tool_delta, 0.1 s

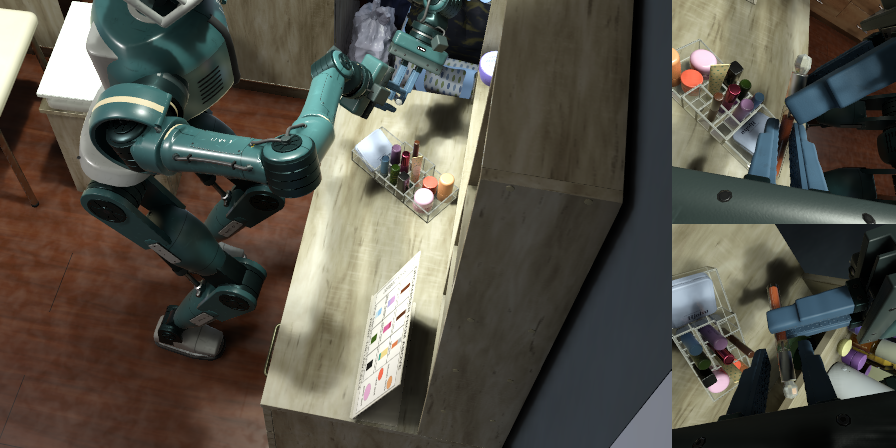R 129 1517 1204, 60 74 29, 49 -63 61, 28. L 137 1543 1231, -41 65 -64, -91 -32 26, 12. Base. Camera 1722, 1 86 52, 100 -1 0

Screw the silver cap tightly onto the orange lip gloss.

R499499498495507493500 L500500500500500500488 B500500500
